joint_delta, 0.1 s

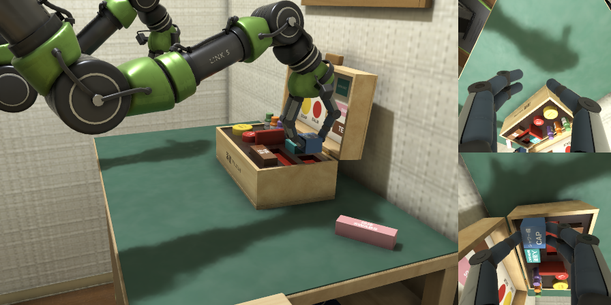R joints -13 26 84 -9 -67 -161, 689 -93 139, 8 7 -99, -99 7 -7, 31, tips 0 -26 145, 12 23 146, -12 22 147. L joints 0 2 128 -22 -96 -154, 477 260 191, 0 0 -100, 82 58 0, 36, tips 0 27 145, 12 -26 146, -12 -26 146. Torso joints 634. Base. Camera 268 -795 397, 32 89 -34, 94 -34 0

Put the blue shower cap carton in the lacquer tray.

R490515469506519498485t500507498i500493498m500492498 L500500500500500500501t500500500i500500500m500500500 B500500500
